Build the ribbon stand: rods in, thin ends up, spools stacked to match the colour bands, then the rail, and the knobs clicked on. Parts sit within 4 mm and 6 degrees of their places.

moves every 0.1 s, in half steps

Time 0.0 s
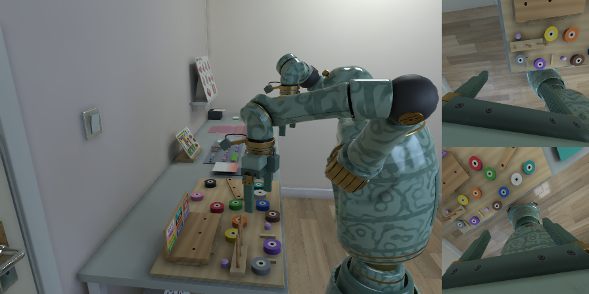C518 R557575513499600500547500588110e589534578 L523593422500600500547500588110e587527393

hold
R502496500 L502496500e500502494
R502488500e506486498 L502488500e498502484
R504478498e512474496 L502480500e498490486
R504470498e516466494 L504470498e502472494
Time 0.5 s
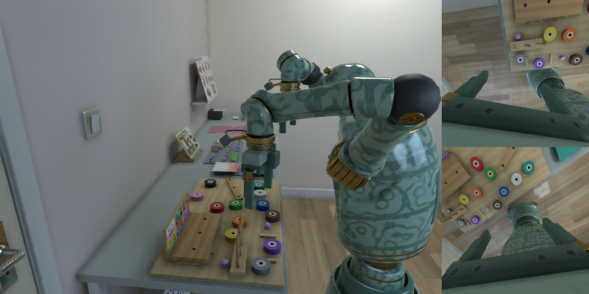C518 R557571513499600500547500588110e590531577 L523590421500600501547500588110e587526391

R504462500500500502500e518458492 L504462498500500502500e502460498
R502454500e518454492 L502454500e502454498
R502448498e520450488 L502448500e502450500
R502450500e518452488 L502450500e500452498
R500458500e516456492 L500458500e498456496
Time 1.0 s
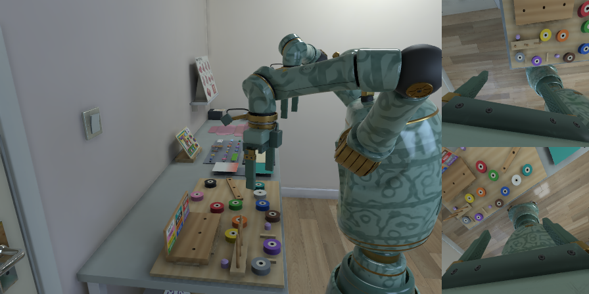C518 R558558513499600500547500588110e595518574 L524577421499600500547500588110e588514390

R500460500e514458492 L500460500e498458496
R500460500e512458492 L500460500e498458496
R502458500e512458492 L502458500e498458496
R502460500e512458492 L502460500e498458494
R502458500e512458492 L500460500e498458496
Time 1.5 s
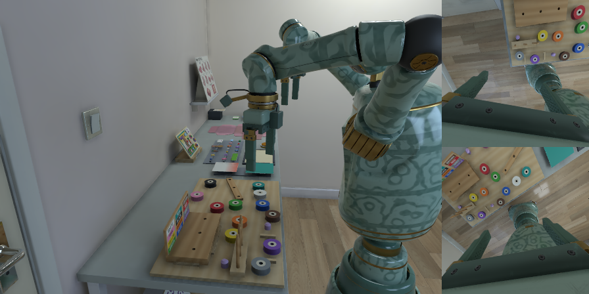C518 R558547513498600500547500588110e599507572 L524566421499600500547500588110e587502389

R500460500e510460492 L500460500e498460496
R500462502e510460494 L500462500e498460496
R500460502e510458494 L500460500e498458496
R500456500e510456492 L502456502e498458496
R502460500e508458492 L502458500e498458496
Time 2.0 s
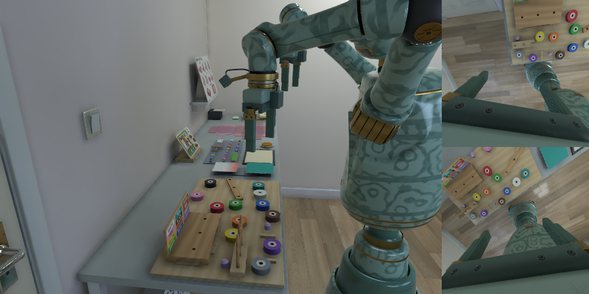C518 R558536513498600500547500588110e602495570 L523554421499600500547500588110e587490388

R502460500e508460494 L500460500e498458496
R500458500e508458494 L500460500e496458498
R500456500e508456492 L500456500e498458498
R500460500e508458492 L500458500e496458498
R500460500e508458494 L500460500e496460498
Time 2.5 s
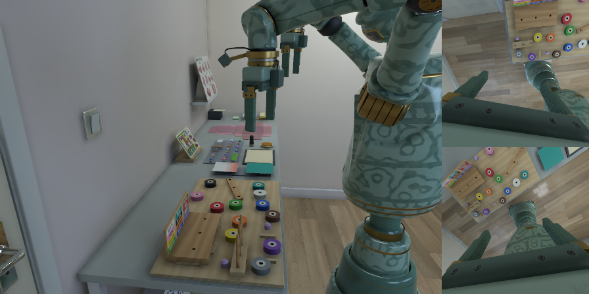C518 R558525513499600500547500588110e604483568 L523543421499600500547500588110e586479387

R500458502e508458494 L500458500e496460498
R500460502e506460494 L500458502e498460498
R500460500e504460494 L500460502e496460498
R500464500e504462494 L500464500500500498500e496462496
R500470500e502464498 L500470500e494464496
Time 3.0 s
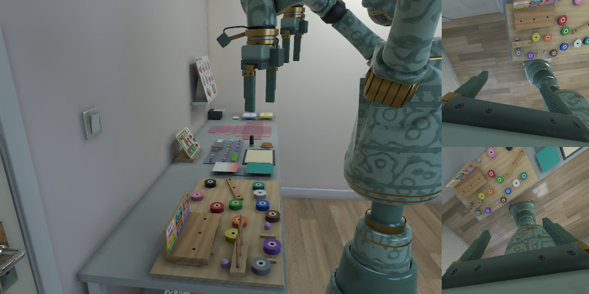C518 R557514513499600500547500588110e606472567 L523533421500600500547500588110e585468387

R498478500500500498500e500472500 L500478500e496472496
R498486502e500484500 L500488500e498484496
Re502494500
hold
R502498500
hold
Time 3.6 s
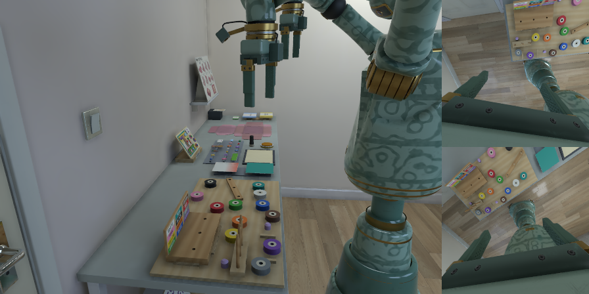C518 R557512513500600500547500588110e606468566 L523531422500600500547500588110e584464386

hold
B500501501
B501506507
L500498500 B503514516
B504523526
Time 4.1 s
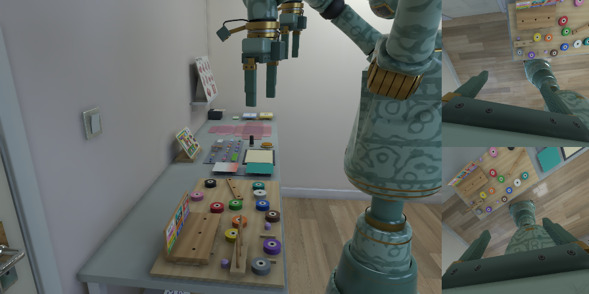C518 R555512510499600500545500589110e602468564 L523530418500600500545500589110e584464383

R496500492500500500500 B505531534
B505537541
B506542547
B506546552
R502498498 B507549555
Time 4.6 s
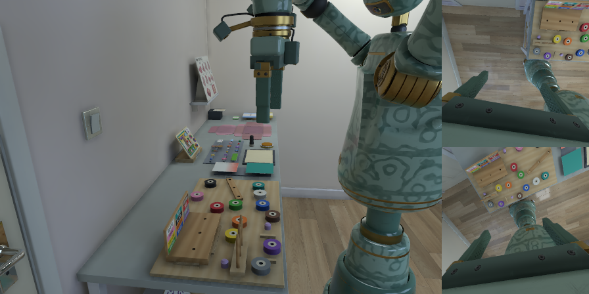C518 R540512478499600500530501595110e578469539 L523530381500600500530500595110e590464358

B507549555
B507549555
B506548553
B506544549
B505538543
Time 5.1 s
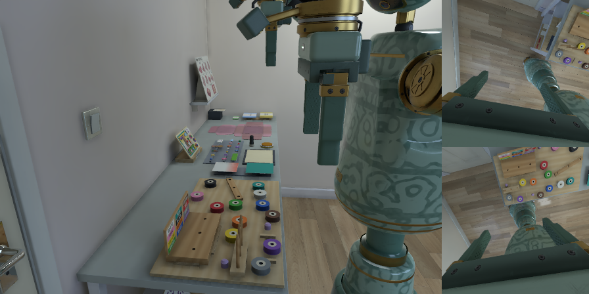C518 R529512435499600500510500599110e554468503 L532531337500600501510499600110e603464328

B505532537
B504525528
B503517519
B502509510
hold
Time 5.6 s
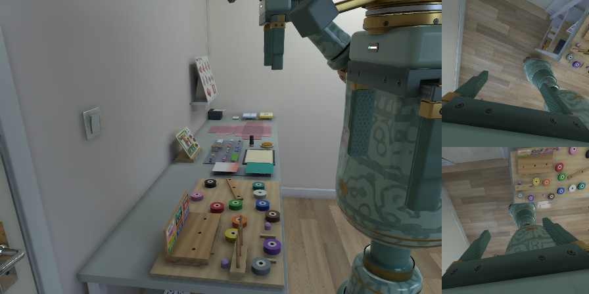C518 R527512414499600500500500600110e546468485 L540531317500600501500499600110e611464315

hold
hold
hold
hold
hold
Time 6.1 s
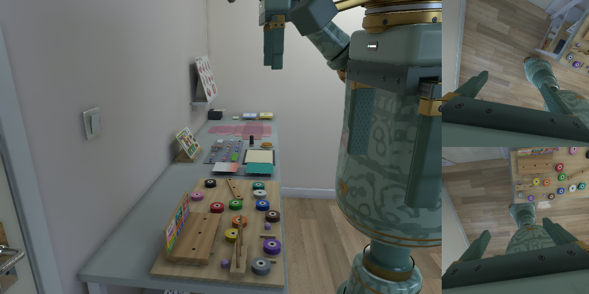C518 R527512415499600500500500600110e546468485 L540530318500600500500500600110e611464315

hold
hold
hold
R500504496498500500500
R500510490496502498500
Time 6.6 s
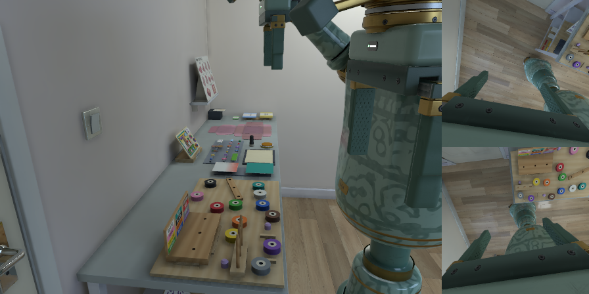C518 R527512415499600499500501600110e545469485 L540530318500600500500500600110e611464315

R502516486492502494500
R501522480488504492500e486518504
R503528472484506492500e484520504
R505532464480508489500e478528505
R509534458478510485500e474536507
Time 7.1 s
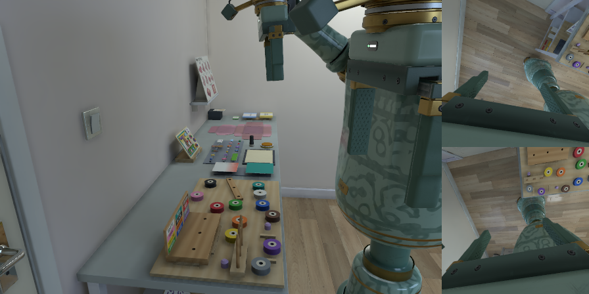C518 R528519408506599486506513599110e541474486 L540530318500600500500500600110e611464315

R513536454474514481500e472540507
R519536448471518477500e470548509
R525532441467520471500e468556509
R528528435465524465500e468562511
R530520433463530457500e470566513
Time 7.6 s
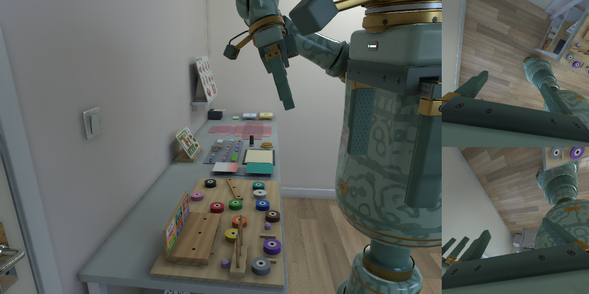C518 R533528392525587457529536589110e533488487 L540530318500600500500500600110e611463315

R534510431463534449500e472574513
R532498433463538441500e474580513
R526486435462542435500e478584517
R519478442464544427500e482594514
R507470450466546417500e488596516
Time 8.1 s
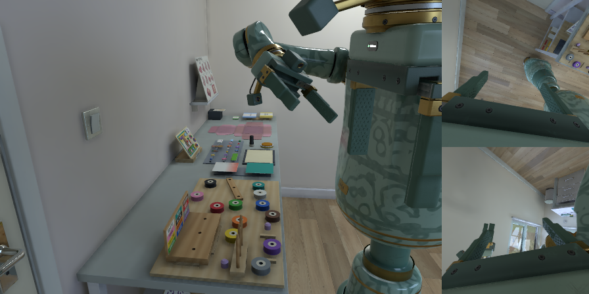C518 R540527374540545420577530556110e527510490 L540530318500600500500500600110e611464315

R491464458466546409500e494600514
R473466471468546403500
R454472485471546397500
R440482498471544393500
R428500510471544391500
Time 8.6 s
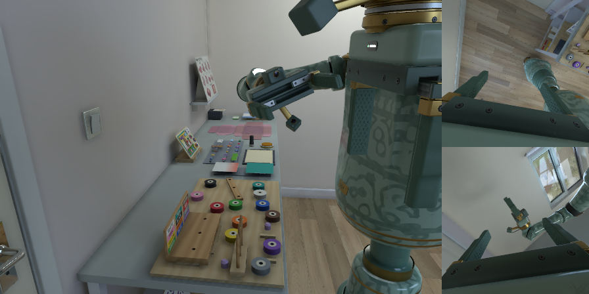C518 R531519367515489402588457518110e527536494 L540530318500600500500500600110e611464315

R419518524471542389500e532604513
R415540536471542391500e538598513
R417562548471542391500e544594511
R425584558473542395500e548590511
R438602566473542399500e554584511
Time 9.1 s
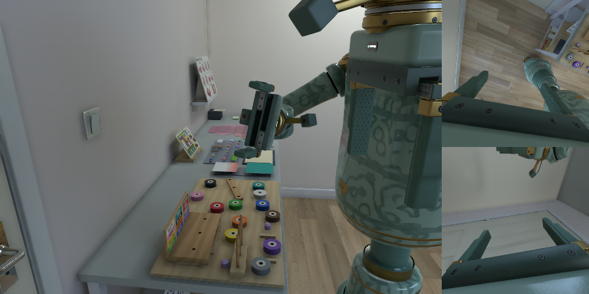C518 R509532378456478413515403518110e538561497 L540530318500600501500499600110e611464315

R452614571476544403500e558578509
R466618573476546409500e558570507
R476614573474546413500e554558503
R480600573470546415500e548546497
R488590570470546419500e542538493
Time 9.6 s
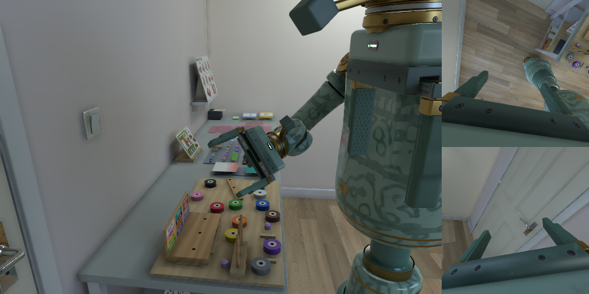C518 R499563398420514441450430551110e552578499 L540530318500600500500500600110e611464315

R498584566472546427500e538532491
R508576562474544435500e536528489
R515570558478542441500e534524489
R519562552483540448500e530522489
R523552545487536456500e526518491
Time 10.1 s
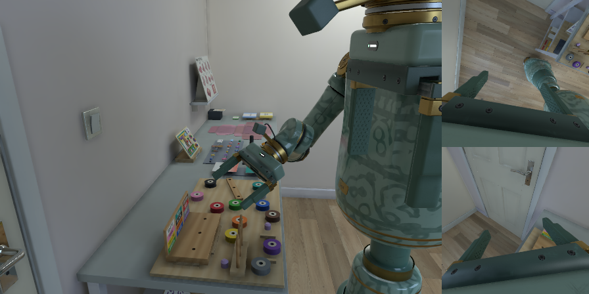C518 R502583414422552465449479584110e562586497 L540530318500600500500500600110e611464315

R523546541489532464500e524516493
R523538535491528470500e522514493
R521530529495522476500e518510494
R517522524497516480500e514508496
R512516518498514486500e512506496
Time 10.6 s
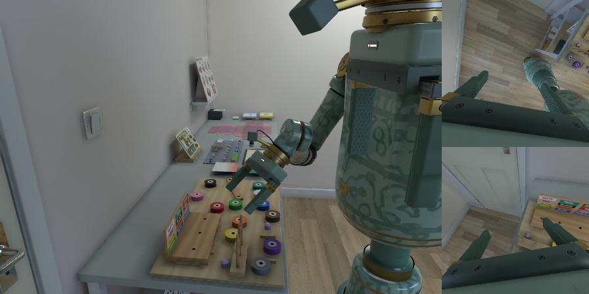C518 R508593423432569478467498594110e567589496 L540530318500600500500500600110e611464315

R508510510498510492500e508504498
R504504504
R502502502
hold
hold
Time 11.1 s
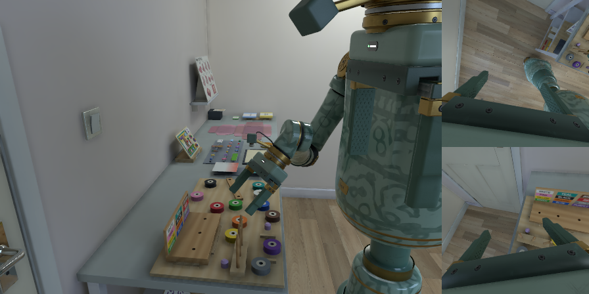C518 R509595425433572480471500596110e569590496 L540530318500600500500500600110e611463315

R496522500500512492479
R490544500502526486460
R490554500502532484466
R492558500502534484471
R490558500502534484500e509502456
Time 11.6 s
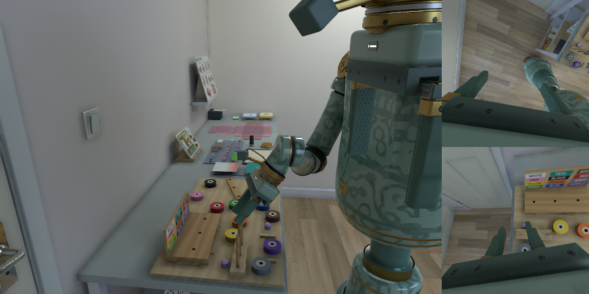C518 R506608425441580497497501600041e572592486 L540530318500600500500500600110e611463315

R492556500502532486489e505500460
R494552500500526488500e503500470
R498544502500518492500e504498482
R498526502500510496500e500498492
R500510500
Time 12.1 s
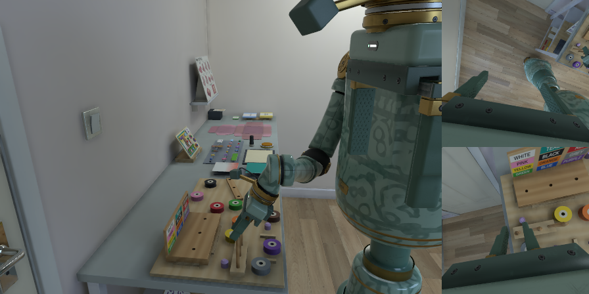C518 R505620425448585508515500599030e573591480 L540530318500600500500500600110e611463315

R500502500
hold
hold
R502520500500500502489
R502540500
R500542500500500502500
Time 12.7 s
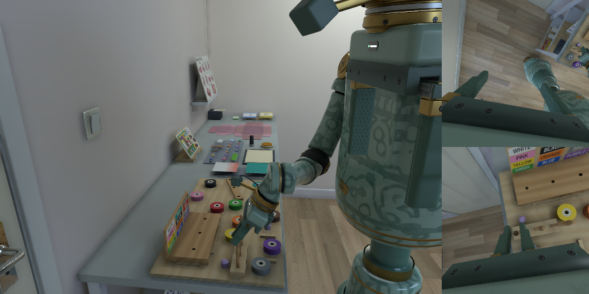C518 R505625425447585508515501599019e573592481 L540530318500600500500500600110e611464315

R500532500
R502522500
R502512500
hold
hold
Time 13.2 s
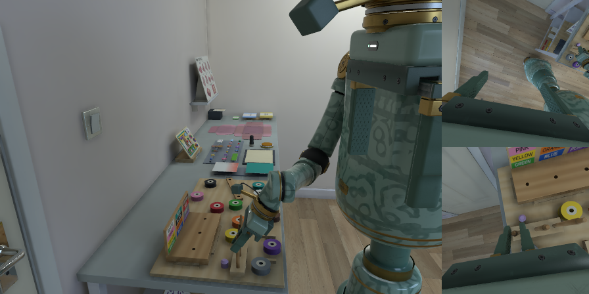C518 R505630424447584508515501599019e573592482 L540530318500600500500500600110e611464315

R500498500500500500481
hold
hold
hold
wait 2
R500482500
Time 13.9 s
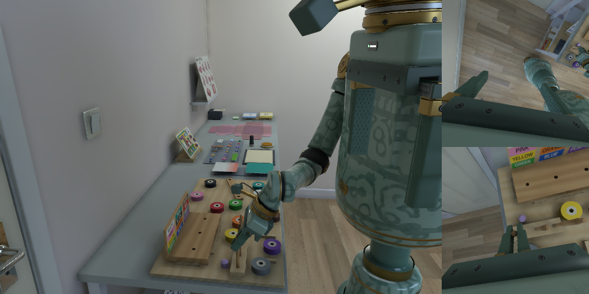C518 R505629424447584508515501599009e573592482 L540530318500600500500500600110e611464315

R498462502e496498496
R482450510
R463448523
R441458533
R423470544
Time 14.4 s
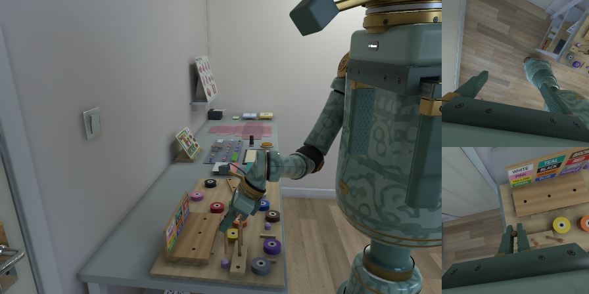C518 R495617430447584508515501599009e569590482 L540530318500600500500500600110e611464315

R415482550e445470529
R413492550
R419504546
R429516542
R457522527
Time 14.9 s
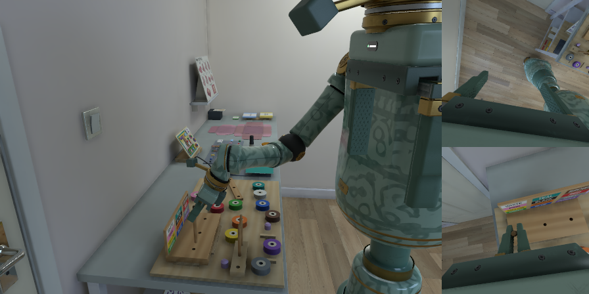C518 R474618443447585508515500599009e556582489 L540530318500600500500500600110e611463315

R482524512
R496518502
R500510500
R502506500
R502504500
